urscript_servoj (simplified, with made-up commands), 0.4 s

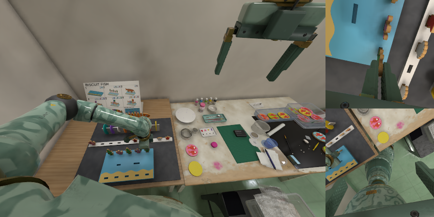R joints 132 26 -100 92 -95 120 -156, 398 -106 594, 0 0 -100, 0 -100 0, 110. L joints 70 40 -110 104 83 -74 25, 359 192 102, 0 0 -100, 94 34 0, 7. Torso joints 481. Base. Camera 106 21 720, 67 18 -71, 26 -96 0
right: servoj([2.3121, 0.4571, -1.7400, 1.6129, -1.6531, 2.1023, -2.7175])
right: rq_move(0)
left: servoj([1.2202, 0.7032, -1.9275, 1.8178, 1.4458, -1.2875, 0.4281])
left: rq_move(240)
set_torso([0.481])
set_base([0.000, 0.000, 0.0000])

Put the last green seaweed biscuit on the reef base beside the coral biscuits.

left: servoj([1.2016, 0.6940, -1.9281, 1.7950, 1.4285, -1.2707, 0.4191])
left: rq_move(238)
